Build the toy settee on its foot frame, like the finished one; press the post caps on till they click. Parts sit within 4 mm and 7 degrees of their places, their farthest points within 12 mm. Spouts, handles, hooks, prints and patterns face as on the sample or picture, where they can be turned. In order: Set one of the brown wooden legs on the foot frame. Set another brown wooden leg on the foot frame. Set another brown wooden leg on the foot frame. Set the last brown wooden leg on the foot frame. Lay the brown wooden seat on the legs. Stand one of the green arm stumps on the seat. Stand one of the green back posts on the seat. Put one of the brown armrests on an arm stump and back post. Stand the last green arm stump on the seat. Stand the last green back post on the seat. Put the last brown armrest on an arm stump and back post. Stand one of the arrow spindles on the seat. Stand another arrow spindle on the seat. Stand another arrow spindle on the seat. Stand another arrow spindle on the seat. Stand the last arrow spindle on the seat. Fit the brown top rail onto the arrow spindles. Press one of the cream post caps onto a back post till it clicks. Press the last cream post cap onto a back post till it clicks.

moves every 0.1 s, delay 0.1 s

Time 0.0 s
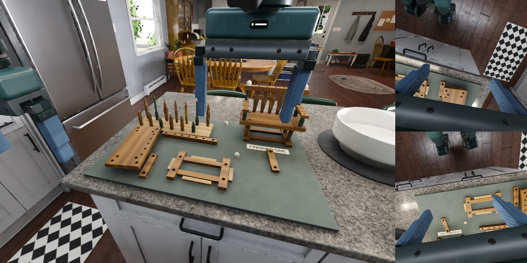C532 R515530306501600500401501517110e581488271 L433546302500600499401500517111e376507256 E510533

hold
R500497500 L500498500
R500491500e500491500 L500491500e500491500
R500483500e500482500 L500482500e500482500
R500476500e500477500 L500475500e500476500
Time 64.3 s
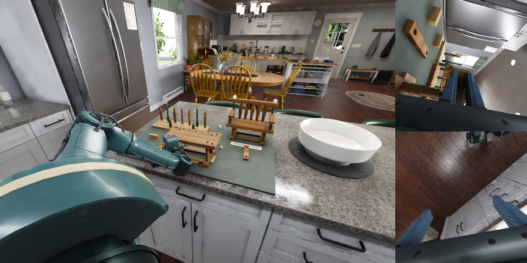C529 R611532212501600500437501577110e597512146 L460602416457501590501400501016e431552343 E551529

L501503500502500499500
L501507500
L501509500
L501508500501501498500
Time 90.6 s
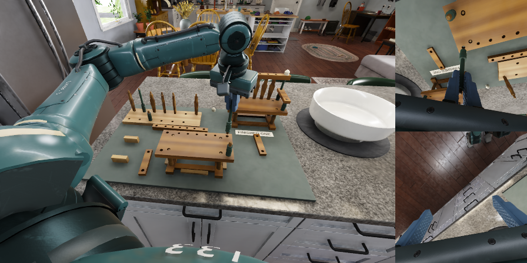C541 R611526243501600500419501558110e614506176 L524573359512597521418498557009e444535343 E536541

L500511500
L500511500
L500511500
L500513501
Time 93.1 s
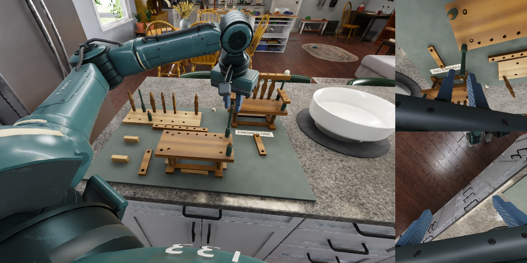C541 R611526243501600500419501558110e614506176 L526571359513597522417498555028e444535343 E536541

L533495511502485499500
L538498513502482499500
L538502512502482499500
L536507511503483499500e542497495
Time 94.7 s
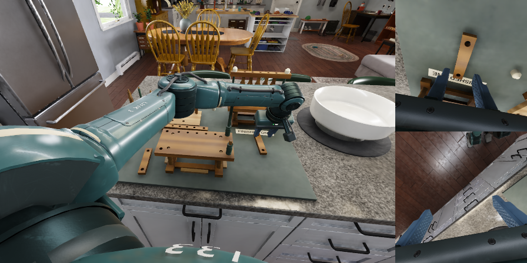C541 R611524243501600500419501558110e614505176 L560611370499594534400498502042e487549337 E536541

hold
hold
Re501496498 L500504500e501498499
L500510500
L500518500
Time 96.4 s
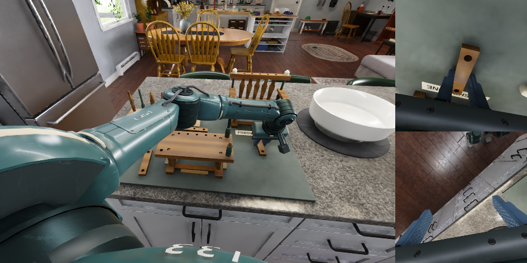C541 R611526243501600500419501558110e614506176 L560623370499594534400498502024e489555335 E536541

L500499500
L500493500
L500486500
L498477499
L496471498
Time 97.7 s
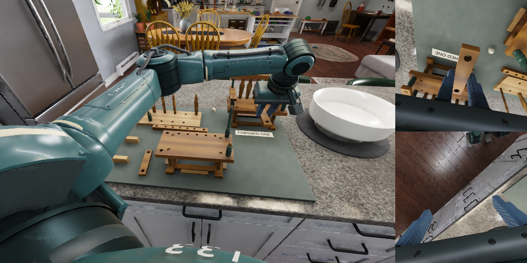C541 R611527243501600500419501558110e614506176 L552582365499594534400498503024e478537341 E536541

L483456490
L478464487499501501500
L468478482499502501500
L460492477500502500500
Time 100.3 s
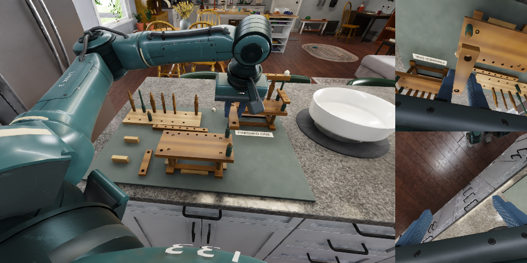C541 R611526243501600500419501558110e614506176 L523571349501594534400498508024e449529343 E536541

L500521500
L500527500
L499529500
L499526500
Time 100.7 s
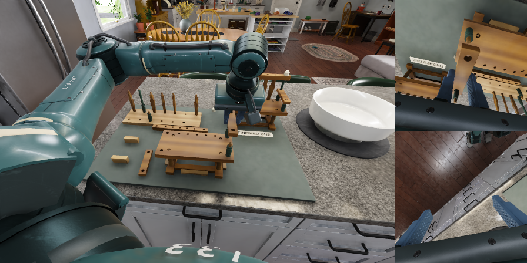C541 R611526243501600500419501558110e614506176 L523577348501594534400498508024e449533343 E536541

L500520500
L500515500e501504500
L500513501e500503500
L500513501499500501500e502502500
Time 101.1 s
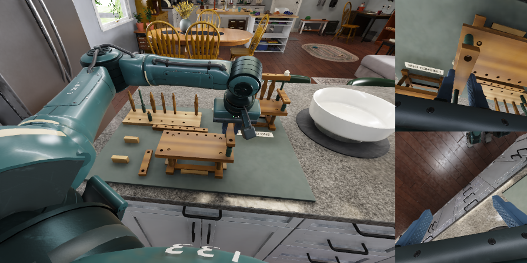C541 R611526243501600500419501558110e614506176 L523587348501594534400498508024e448536344 E536541

L500512501e502503500
L500508501e501502500
L499505501500500500500e500503500
L499501500
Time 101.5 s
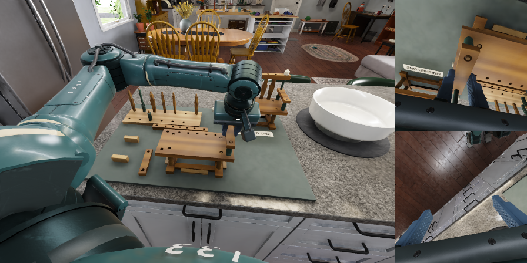C541 R611526243501600500419501558110e614505176 L523589349501594534400498508024e449536344 E536541

L499500500
hold
hold
hold
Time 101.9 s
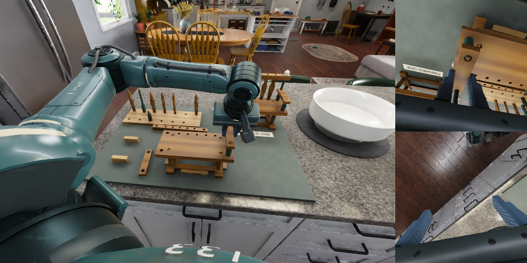C541 R611526243501600500419501558110e614506176 L523590348501594534400498508024e448537344 E536541

L500500500500500500514
hold
hold
hold
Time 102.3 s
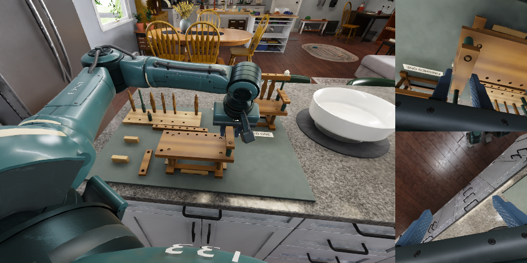C541 R611526243501600500419501558110e614506176 L523590348501594534400498508038e448537344 E536541

L500499500
L500493500
L499486501
L494482504499501500500
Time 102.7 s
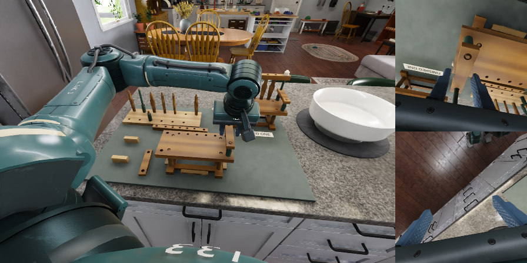C541 R611526243501600500419501558110e614506176 L523589348501594534400498508038e448536344 E536541

L486483509497503500500
L474489519495506501500
L464497527493508501497
L456501531492509501500
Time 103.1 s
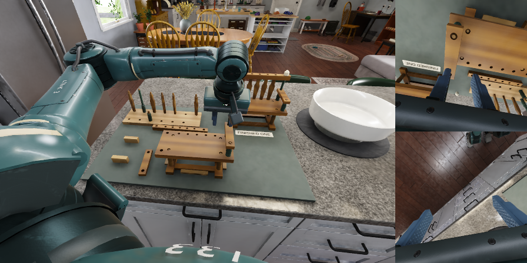C541 R611526243501600500419501558110e614506176 L515582354502596529401498514037e441534343 E536541

L454501532493510500500e455502485
L455500532494510500500
L455500533495510499500
L455500534496509499500
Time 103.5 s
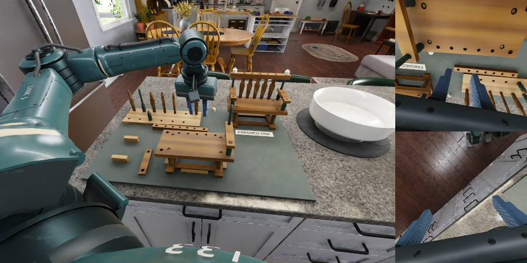C541 R611526243501600500419501558110e614505176 L497582367505598518404500527035e423535337 E536541

L454500535498509498500
L454500534499509498500
L454500534500509499500
L454500535501509499500e486500490
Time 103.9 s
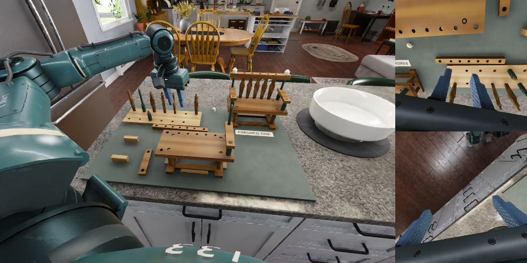C541 R611526243501600500419501558110e614505176 L480582379510599513408504538035e412538331 E536541

L455500535503509499500e488499491
L455502534504508500500e491499493
L457506533505508500500
L463517529504507501500
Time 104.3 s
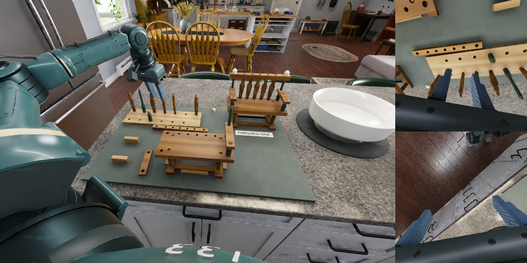C541 R611527243501600500419501558110e614506176 L459584395513598514414504550035e407539327 E536541

L469530524504505501500
L477540519504504501500
L481543515503503501500
L487535510502502501500
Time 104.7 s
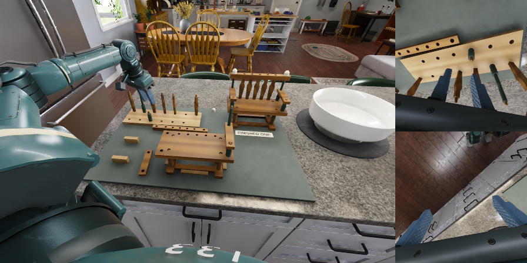C541 R611527243501600500419501558110e614506176 L446597404514597518418501557035e406541326 E536541

L492524506502501501500
L497511503
hold
hold
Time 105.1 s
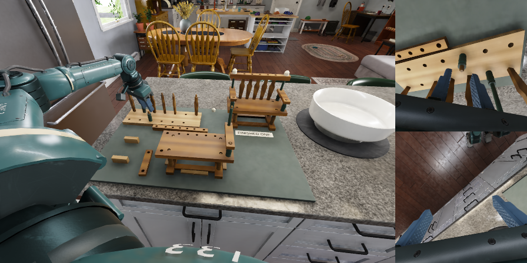C541 R611527243501600500419501558110e614506176 L443605406513597520419499558035e407543327 E536541

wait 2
L499505500
L500511500
L500519500
L500524500
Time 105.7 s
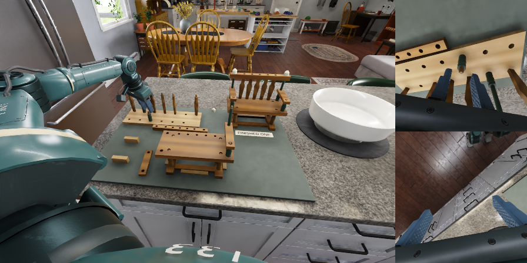C541 R611527243501600500419501558110e614506176 L443607406513597520419499558035e407543327 E536541

L500522500
L501516500
L500508500
hold
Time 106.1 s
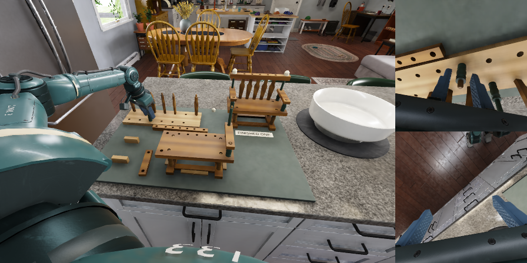C541 R611527243501600500419501558110e614506176 L443616406513597519419499558035e408545328 E536541

hold
L500499500500500500465
hold
hold
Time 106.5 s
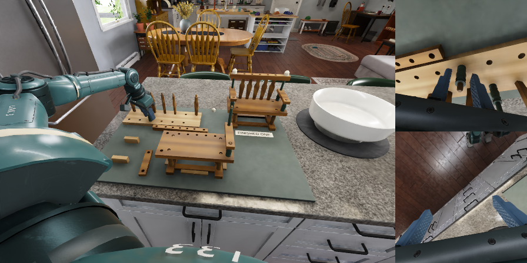C541 R611527243501600500419501558110e614506176 L443616406513597520419499558035e408545328 E536541

hold
hold
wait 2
L500495500
L500488499
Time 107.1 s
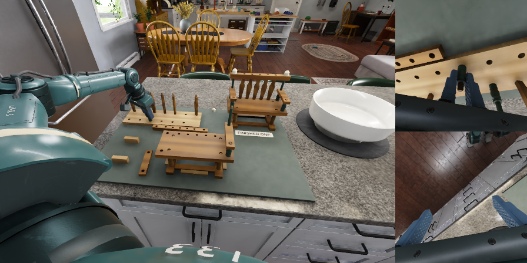C541 R611527243501600500419501558110e614506176 L443616406513597520419499558016e408545328 E536541

L501478496
L504472491
L508469480
L512469470
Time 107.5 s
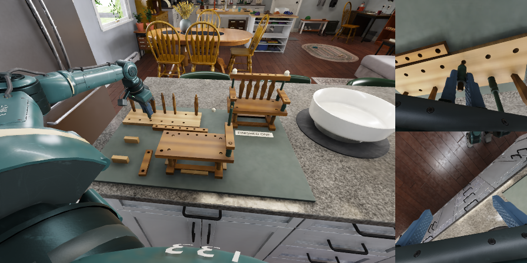C541 R611527243501600500419501558110e614506176 L444608405513597520419499558016e406544326 E536541

L515469461
L517470457
L519476453
L520483451
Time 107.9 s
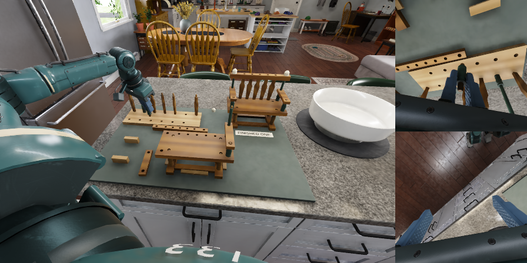C541 R611527243501600500419501558110e614506176 L450595390513597521419499558016e398541318 E536541

L521492448
L521497447e489501485
L522501445e491502488
L522501446e493501491
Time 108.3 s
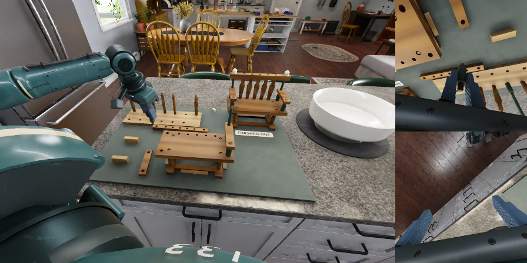C541 R611526243501600500419501558110e614506176 L458590369513597521418498558016e392539311 E536541

L522500448499499499500e496500495
L520501451e498500498
L515501463e500500501
L510501475e501500502
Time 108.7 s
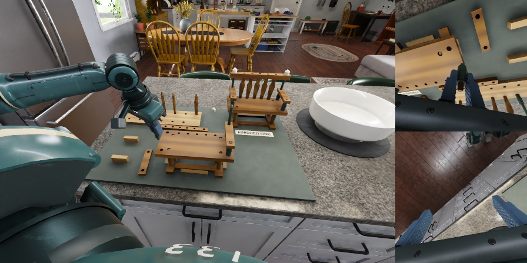C541 R611526243501600500419501558110e614505176 L467589348513597521418499557016e390540308 E536541

L505501488
hold
hold
hold
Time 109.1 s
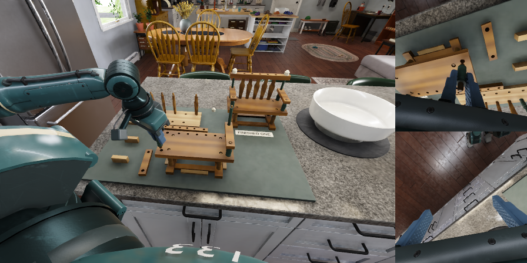C541 R611526243501600500419501558110e614506176 L469590342514597520418499557016e390540308 E536541

L500504500
L500509500499500501500
L500511501
L501510501
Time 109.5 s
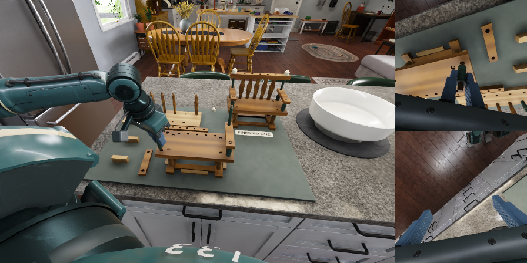C541 R611526243501600500419501558110e614506176 L469592342513597520418499557016e390540308 E536541

L501511501
L500513500
L500515501
L501514501
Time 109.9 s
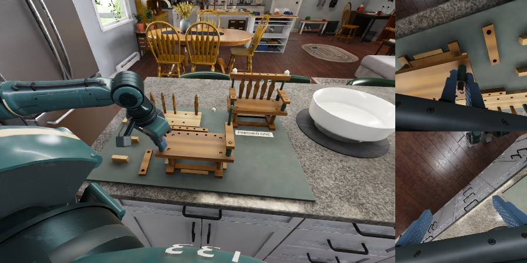C541 R611526243501600500419501558110e614506176 L470596342513597520418499557016e391540309 E536541

L501514501
hold
L500507501
L499502500
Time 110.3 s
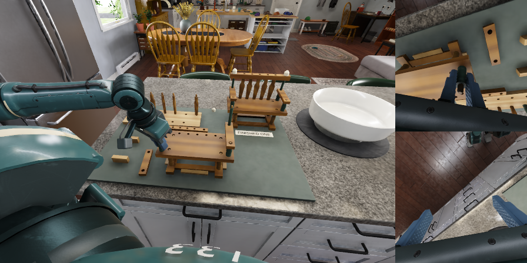C541 R611526243501600500419501558110e614506176 L470597342513597521418499557017e391540309 E536541

L499501500
hold
hold
hold
hold
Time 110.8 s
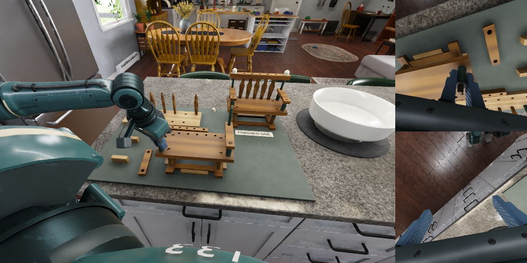C541 R611526243501600500419501558110e614506176 L470597342513597520418499557016e391540309 E536541

L499501499500500500514
hold
hold
hold
L500499500
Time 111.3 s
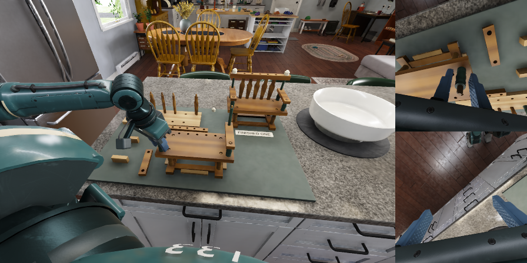C541 R611526243501600500419501558110e614506176 L469597342513597520418499557030e390540308 E536541

L500495500
L500489500
L500482500
L499476503500500500497
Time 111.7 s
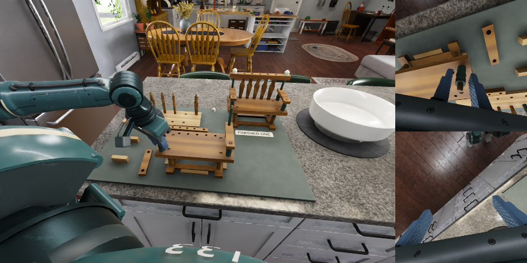C541 R611526243501600500419501558110e614506176 L469595342513597520418499557030e390540308 E536541

L498475515
L496477529
L494484542
L493492548
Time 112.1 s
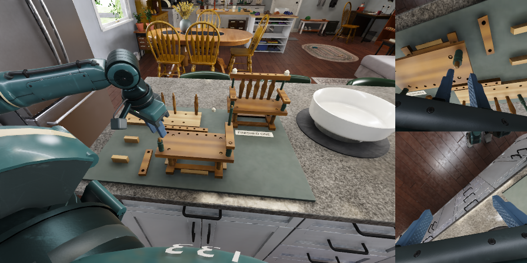C541 R611526243501600500419501558110e614506176 L469585348513597520418499557027e391540310 E536541

L492501551
L492508548
L493511539
L495509527
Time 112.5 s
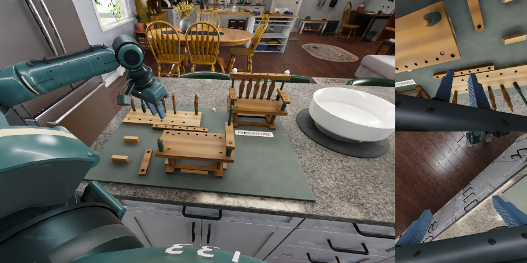C541 R611526243501600500419501558110e614506176 L465585368513597519418500557027e396540316 E536541

L498506515
hold
hold
hold
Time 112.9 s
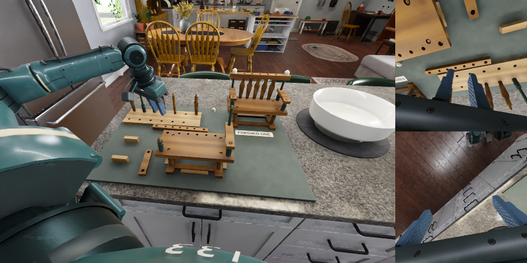C541 R611526243501600500419501558110e614506176 L464588375513597519418500557027e398540318 E536541

hold
hold
B499503499
B496508497
L499500500 B493514494
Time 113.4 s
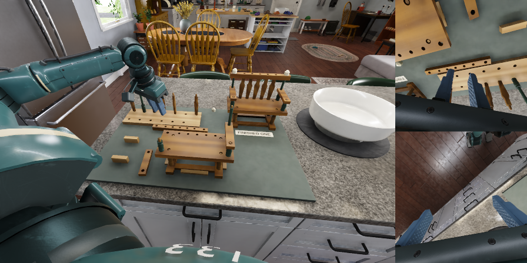C541 R611526243501600500419501558110e614506176 L464587375513597520418499557027e398540318 E536541

B490519491
B487523489
B485528487
B483531486
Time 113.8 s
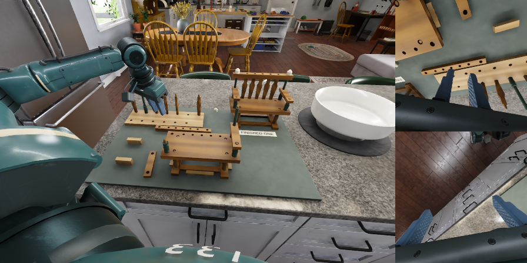C541 R611526243501600500419501558110e612506175 L464587375513597520418499557027e397540319 E536541

B482534484
B480536483
B480538483
B480539483
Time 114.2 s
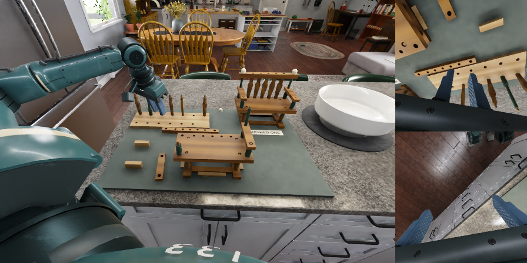C541 R611526243501600500419501558110e611506175 L464587375513597520418499557027e396540319 E536541

B480538483
B480537483
B481535484
B483532485
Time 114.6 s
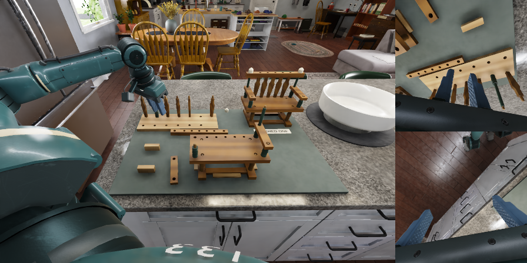C541 R611526243501600500419501558110e614506176 L464588375513597520418499557027e398540318 E536541

B485528486
B487524489
B489520491
B492515494
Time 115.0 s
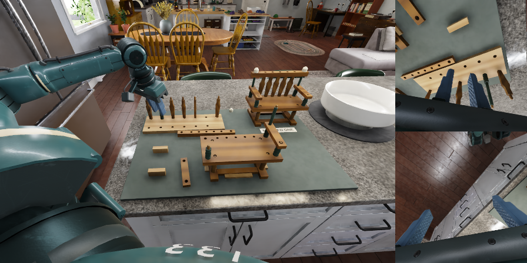C541 R611526243501600500419501558110e614506176 L464588375513597520418499557027e398540318 E536541

B496509496
hold
hold
hold
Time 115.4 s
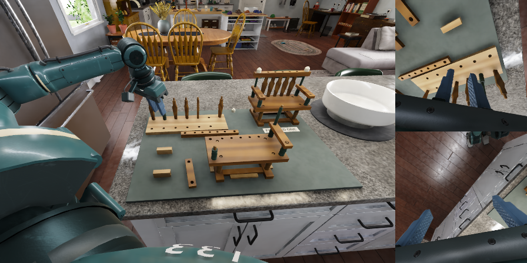C541 R611526243501600500419501558110e614506176 L464588375513597520418500557027e398540318 E536541

hold
hold
hold
hold
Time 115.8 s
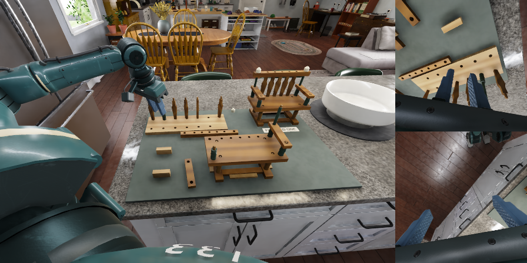C541 R611526243501600500419501558110e614506176 L464587375513597520418499557027e398540318 E536541

L499500508500499500500
L497500518500498500500
L495500533500496500500
L494500545500494500500
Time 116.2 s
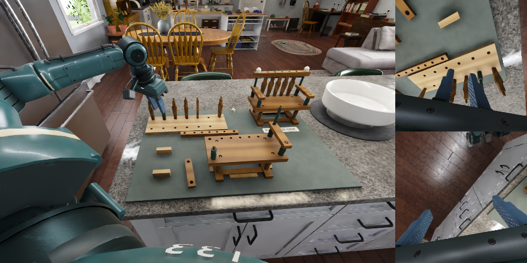C541 R611526243501600500419501558110e614506176 L463587380513597520417499556027e399540320 E536541

L493500552500493500500
L492500552501493500500
L493500546501493500500
L494499537501495500500
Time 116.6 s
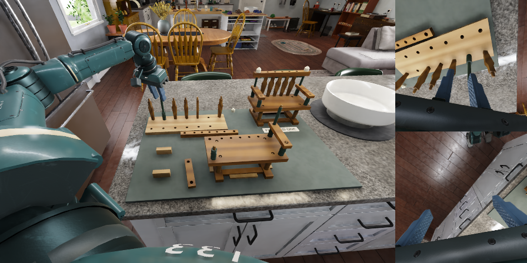C541 R611526243501600500419501558110e614506176 L460588401511597521412500547027e408541328 E536541

L497499522501497500500
hold
hold
hold
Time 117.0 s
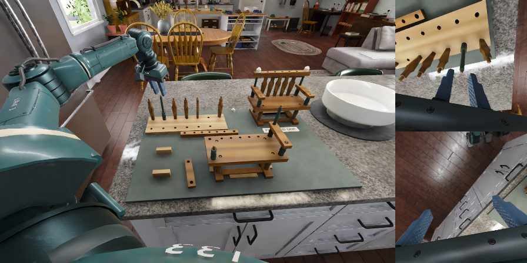C541 R611526243501600500419501558110e614506176 L459588408510597522410500544027e415541332 E536541

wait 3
L500500500
hold
hold
L501505500
L501511500
L501520500
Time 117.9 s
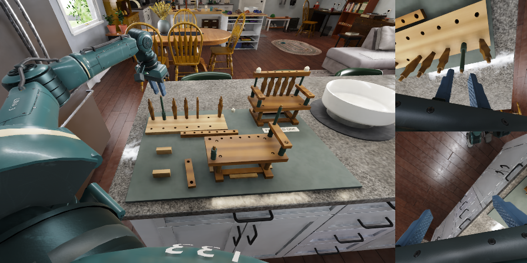C541 R611526243501600500419501558110e614506176 L459588408510597522410499544027e415542332 E536541

L500525501500500501500
L500522501
L500516501
L500508500
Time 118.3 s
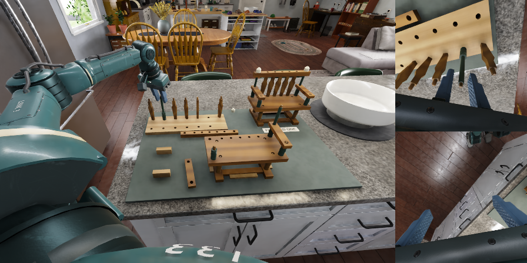C541 R611526243501600500419501558110e614506176 L459597408509597522410498544027e415544332 E536541

hold
hold
L500500500500500500473
hold
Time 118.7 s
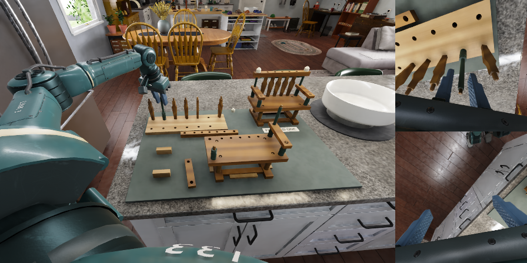C541 R611526243501600500419501558110e614506176 L459599408509597522410498544027e415544332 E536541

hold
hold
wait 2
L500499500
L500495500
